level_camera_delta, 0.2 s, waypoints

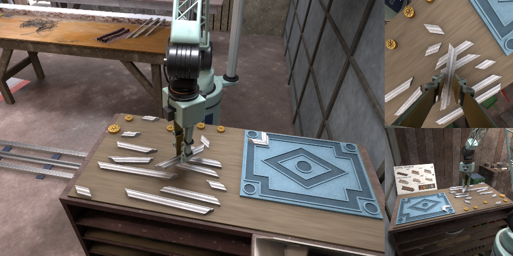R -25 685 692, -2 100 0, 55 1 -83, 24. Base. Camera 786, 1 64 77, 100 -1 0

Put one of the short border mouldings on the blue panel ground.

R607501520501461497491 B500500500
